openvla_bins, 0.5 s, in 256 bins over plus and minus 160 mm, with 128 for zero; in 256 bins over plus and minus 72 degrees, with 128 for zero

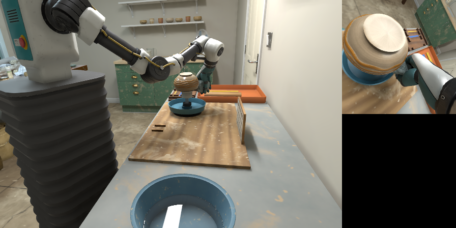R 170 -115 1103, 15 97 19, -40 -11 91, 0, tips 16 47 120, 23 59 125, 4 56 124, -12 53 121, -27 55 109. Base. Camera 412, -5 -93 -36

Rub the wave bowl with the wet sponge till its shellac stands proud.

108 113 165 126 104 118 0 128 128 128 128 128 128 128 128 128 128 128 128 128 128 128 128 128 128
